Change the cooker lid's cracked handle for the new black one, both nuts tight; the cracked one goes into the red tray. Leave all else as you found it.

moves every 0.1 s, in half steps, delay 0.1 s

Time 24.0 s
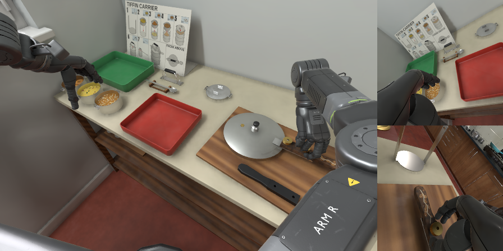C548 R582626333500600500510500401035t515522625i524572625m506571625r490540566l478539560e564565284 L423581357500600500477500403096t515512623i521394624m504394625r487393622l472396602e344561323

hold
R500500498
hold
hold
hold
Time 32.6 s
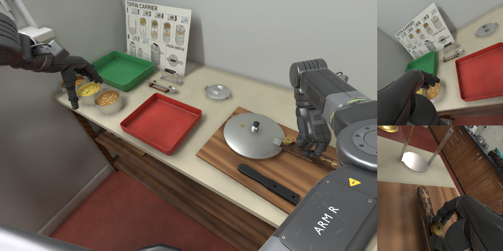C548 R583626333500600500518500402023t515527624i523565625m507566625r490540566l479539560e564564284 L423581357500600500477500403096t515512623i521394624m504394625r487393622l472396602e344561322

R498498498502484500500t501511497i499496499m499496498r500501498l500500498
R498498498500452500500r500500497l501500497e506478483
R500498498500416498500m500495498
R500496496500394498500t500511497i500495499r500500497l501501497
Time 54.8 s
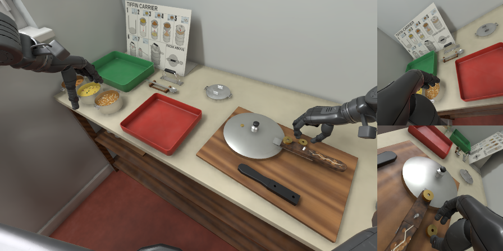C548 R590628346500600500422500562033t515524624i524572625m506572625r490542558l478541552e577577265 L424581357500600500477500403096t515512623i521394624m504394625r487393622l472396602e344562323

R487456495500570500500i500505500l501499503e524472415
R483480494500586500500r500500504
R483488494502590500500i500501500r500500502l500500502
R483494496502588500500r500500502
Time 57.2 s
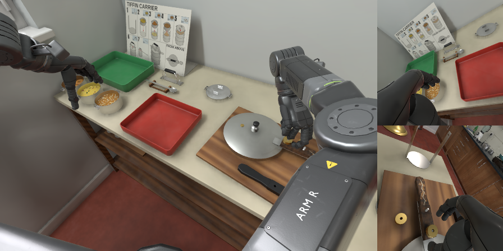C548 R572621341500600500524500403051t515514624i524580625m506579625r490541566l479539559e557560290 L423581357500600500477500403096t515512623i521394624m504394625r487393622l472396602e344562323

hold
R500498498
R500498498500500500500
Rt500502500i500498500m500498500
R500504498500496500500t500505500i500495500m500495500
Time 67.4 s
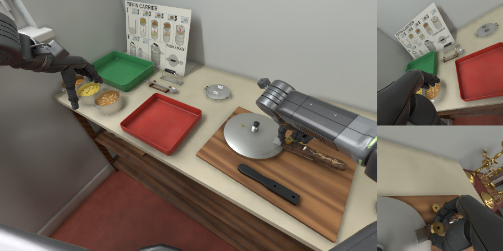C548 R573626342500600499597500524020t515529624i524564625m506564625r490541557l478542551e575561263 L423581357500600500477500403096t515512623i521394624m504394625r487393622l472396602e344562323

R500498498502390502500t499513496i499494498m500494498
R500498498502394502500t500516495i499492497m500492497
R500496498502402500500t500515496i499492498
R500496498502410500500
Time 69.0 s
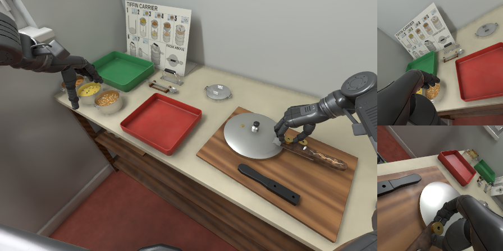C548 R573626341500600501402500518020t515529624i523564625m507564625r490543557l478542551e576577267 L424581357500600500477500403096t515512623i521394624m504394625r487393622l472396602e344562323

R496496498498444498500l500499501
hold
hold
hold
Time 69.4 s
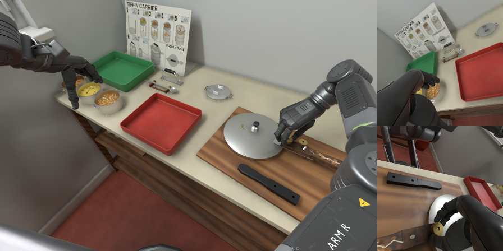C548 R572626341499600500403499475020t515528625i523563625m507564625r490542557l478541552e568576281 L423581357500600500477500403096t515512623i521394624m504394625r487393622l472396602e345562323

R498498498500504498500t500506499i500499500
R500498498500508498500t500502500m500499500
R500498498500510500500t500499500i500501500m500501500
R500496498500516500500i500501500m500501500
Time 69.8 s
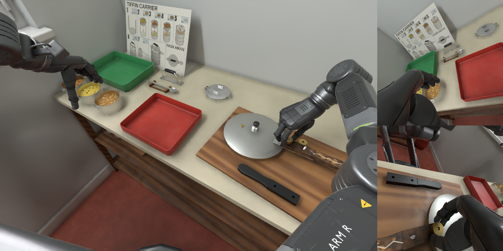C548 R572626341500600500403500477021t514528625i523563625m507564625r490542557l478541553e568576280 L423581357500600500477500403096t515512623i521394624m504394625r487393622l472396602e344562323

R500496498500550500500t500498500i500502500m500502500
R500492498502586498500t500498500i500503500m500502500e551492408
R500490496502608500500t500495500i500505500m500505500e557492384
R498488496502612500500i500506500m500506500r500500502l500499503e547494383
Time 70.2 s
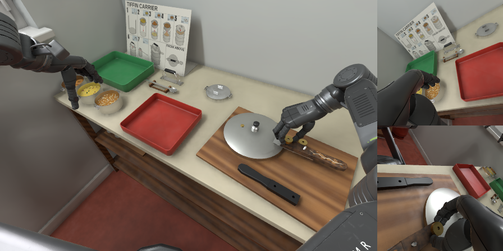C548 R573626342501600499400501509025t514526625i523566625m507566626r490542557l478541553e574575271 L423581358500600500477500403096t515512623i521394624m504394625r487393622l472396602e344562323

R498492498502612502500t501497500r500497504l500499504e535500390
R498492500502608502500r500498506l500499503e523492405
R496496498502602502500r500500504
R496496498502594500500r500501503l501500502
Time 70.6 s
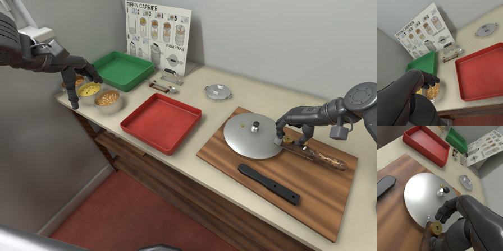C548 R573625341501600499434501575035t515522625i523571625m507572626r490540561l478539556e581574249 L424581357500600500477500403096t515512623i521394624m504394625r487393622l472396602e344562323

R496498498502588500500r500500502
R498496500502584500500r500500502
R498496500502584500500l500500502
R498496500502586500500r500500501
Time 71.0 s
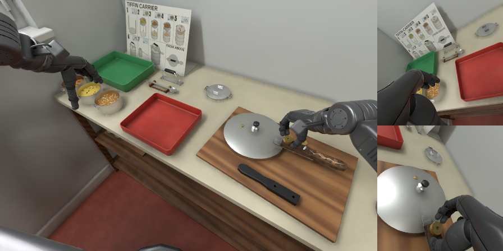C548 R573625341500600499491501600035t515522625i523571625m507572626r490540565l479539558e583573240 L423581357500600500477500403096t515512623i521394624m504394625r487393622l472396602e344562323

R498496500500590500500
R498496500500594500500
R498498500500602500500
R498498500500610498500
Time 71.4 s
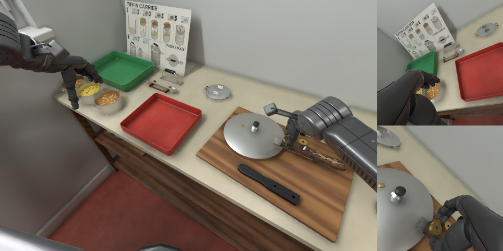C548 R573625341499600500550501586035t515522625i523571625m507572626r490540566l479539559e582572244 L423581357500600500477500403096t515512623i521394624m504394625r487393622l472396602e344562323

R498498500500612498500e474478597
R498498498498614500500e464472604
R500496498498614500500
R500496498498614500500
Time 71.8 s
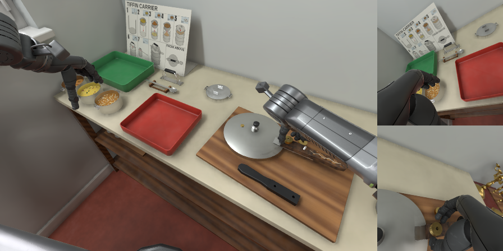C548 R572625342499600501596500527035t515522625i523571625m507572626r490540566l479539559e578568261 L423581357500600500477500403096t515512623i521394624m504394625r487393622l472396602e345562323

R498498496498614500500e449482592
R496500496496614500500e440466586
R498500498498614500500e440470578
R498502498498614500500e445496570
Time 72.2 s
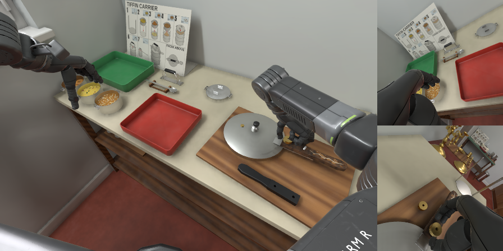C548 R573625341500600500587501451035t515522625i523571625m507572626r490540566l479539559e568564278 L423581357500600500477500403096t515512623i521394624m504394625r487393622l472396602e344562323

R500504498500612500500e454514559
R498504498500598500500e459514550
R500502498500560500500
hold
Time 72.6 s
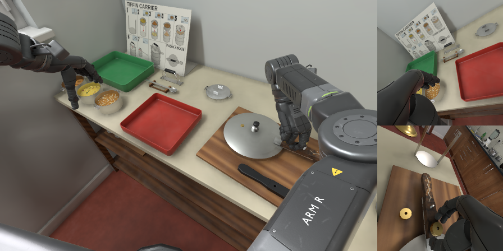C548 R572626341500600500529500404035t515522625i523571625m507572626r490540566l479539559e559565290 L423581357500600500477500403096t515512623i521394624m504394625r487393622l472396602e344562323

hold
hold
hold
hold
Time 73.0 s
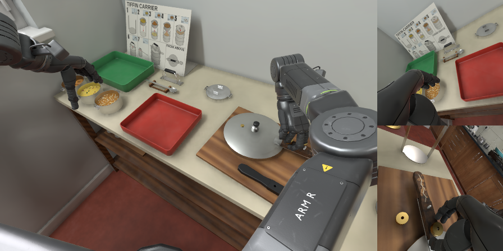C548 R572626341500600500520500402035t515522625i523571625m507572626r490540566l479539559e558565291 L423581357500600500477500403096t515512623i521394624m504394625r487393622l472396602e344562323

R500500498
hold
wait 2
R500496498500496500500t500505500i500497501m500495500
R500496498500492500500t500506500i500496501m500494500
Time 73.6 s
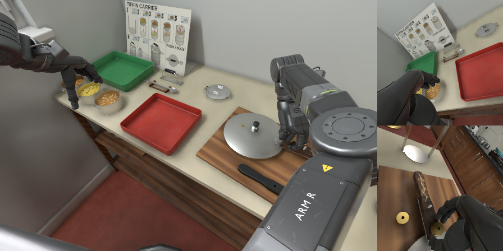C548 R573626341500600500520500402035t515522625i523571625m507572626r490540566l479539559e558565291 L423581357500600500477500403096t515512623i521394624m504394625r487393622l472396602e344562323

R500494500500490500500t500506500i500495500m500494500
R500496500500490500500t500502499i500497499m499498499
R500496498500490500500t500507498i500495499m499497499r500500499l500500499
R500498496500490500500t501514496i499492498m499494497r500500497l500500497
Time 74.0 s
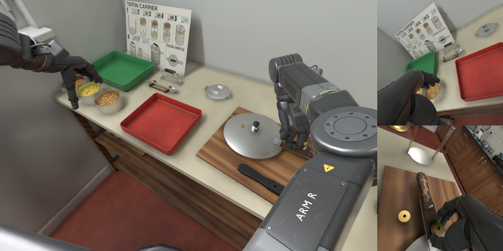C548 R573626342500600500527500404024t515527624i523566625m506566625r490540566l479539559e558565291 L423581357500600500477500403096t515512623i521394624m504394625r487393622l472396602e344562323

R500496498500490498500t502521493i499490497m500490496l501500497
R500496498500484498500t501518495i499493498m500493497r500500497
R498496496500452500500m500493498r500500497l501501498e510478483
R500496496500416500500m500492497l500500498
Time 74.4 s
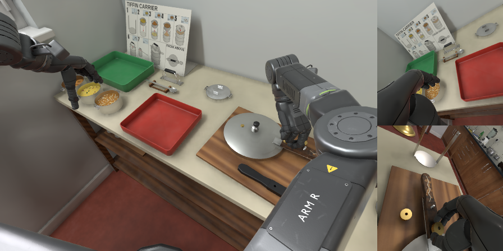C548 R573626342500600500537500407018t516530624i523563625m506564624r491540562l479539556e559564290 L423581357500600500477500403096t515512623i521394624m504394625r487393622l472396602e344562323

R500496496500396500500i499493498r499500497l500500498
R500496496500390500500m500492497r499500497l500500498e538472440 Le500502502
R500496498500390500500t500515496i499494499m500493498l500501498
R500498498500390500500t499513496i499495499m500494498r500501498l500501498
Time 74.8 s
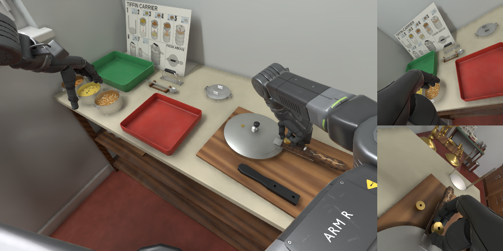C548 R573626342500600500589500455018t516530624i523563625m506564624r490540559l479540554e565558280 L423581357500600500477500403096t515512623i521394624m504394625r487393622l472396602e344562323

R500498498500390500500t499512496i500496498m500495498r500501498l500501498e554518414
R500498498500390502500t499510497i500497499m500496499e557542406
R500498498500390502500t499508498i500498499m500497499r500501499l500501499
R500496498502390500500t499509497i499497499m500495498
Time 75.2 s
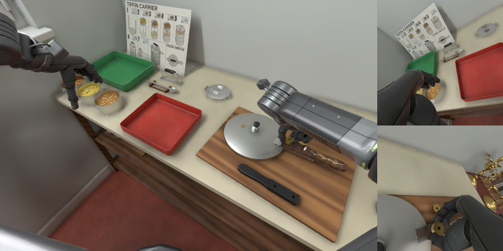C548 R572626341500600499596501530019t516530624i524563625m506564625r490541557l478541552e575560264 L423581357500600500477500403096t515512623i521394624m504394625r487393622l472396602e344562323

R500496498502390500500t499510497i499496499r500502499
R500496498502392500500t499512497i499495499m500494498e518528420
R502496498502400502500t499514496i499494499m500493498
R502496500502410502500t499516495i499493498m500492497
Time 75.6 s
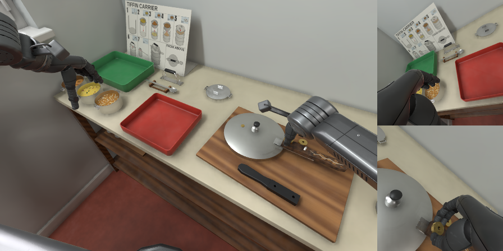C548 R572626341501600499549501587019t516530624i523563625m506564625r490543556l478542551e581567246 L424581357500600500477500403096t515512623i521394624m504394625r487393622l472396602e344562323

R502496500502416502500t499514496i499494498
R500496500502418502500t499512497i500495499m499494498
R500496500502418502500t499511497i500497499
R502496500500416502500t498510497m500495498
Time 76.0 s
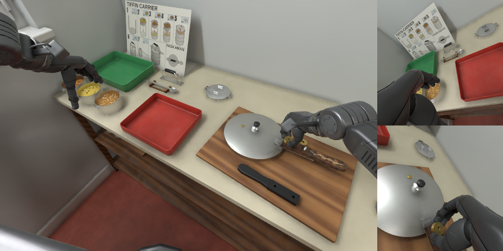C548 R572626341501600500491501600018t516530624i524563625m506564625r490543556l478542551e582571240 L423581357500600500477500403096t515512623i521394624m504394625r487393622l472396602e344562323

R500496500500414500500t498509498i499498500m500496499e496524541
R500496500500408502500t498508498
R498498500500400502500m500496499
R498498500500394502500t498506499i500498499m500497499
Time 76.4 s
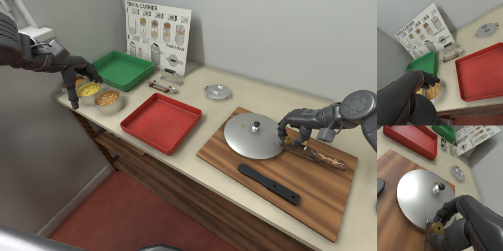C548 R573626341501600500435501576019t516530624i524564626m506564625r490543556l478542551e582574247 L424581357500600500477500403096t515512623i521394624m504394625r487393622l472396602e344561323

R498498500500390500500t498504499r500500501
R496498500498388500500t498503499i500499499m500498499r500499502l501499501
R496498500498390500500r500499503l501499502e440494625
R496498498498402500500t498504499r500499503l501499503
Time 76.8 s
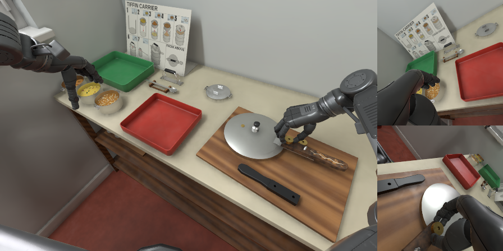C548 R573626341501600501401501510020t515529624i524564625m506564625r490542557l478541552e576576267 L424581357500600500477500403096t515512623i521394624m504394625r487393622l472396602e344561323

R496494498498442500500t499509498i500498500m500497499
R496494498498478500500t500513497i499496499m500496499r500500499l500500499
Rr500501498
R496496496t500511497i499495499r500501497
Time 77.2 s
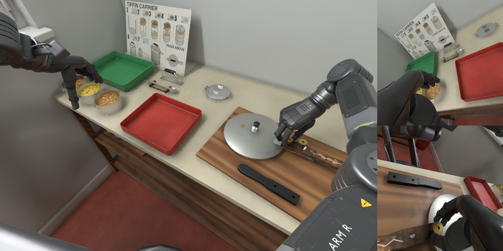C548 R573626341500600501403500475019t515530624i524564625m506564625r490542559l479541553e568575280 L424581357500600500477500403096t515512623i521394624m504394625r487393622l472396602e344562323

Rt499505498i500498499m500497499l500501499
Rt499504499i500498500m500498500r499500500
Rt499504499r500499502l500500501
Rl501499502
Rr500499502l501499502
R496496498i500499499
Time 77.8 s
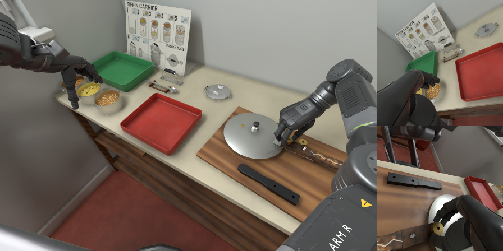C548 R572626341500600500403500475020t515529624i524563626m506563626r490542559l479541553e568575281 L423581357500600500477500403096t515512623i521394624m504394625r487393622l472396602e344562323

Rt499504499m500499499r500500501l500500501
Rt499503500r500500502l500500502
Rt499504499
Rt500506498
Rt500506499
R498496498500502500500t500502500
R498496498500506500500t500499500i500501500m500500499
R498496498500508500500t500498500m500501500
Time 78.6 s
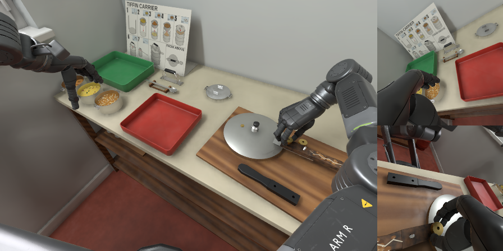C548 R572626341500600500403500475020t515528625i524564625m506564625r490541561l478540556e568575280 L424581357500600500477500403096t515512623i521394624m504394625r487393622l472396602e344562323

R498494498500512500500t500498500i500502500m500502500
R498494498500538500500t500498500i500503500m500503500
R500492498500576498500t500496500i500504500m500504500e544492421
R500492496500604500500t500495499i500505500m500506500r500500502l500500501
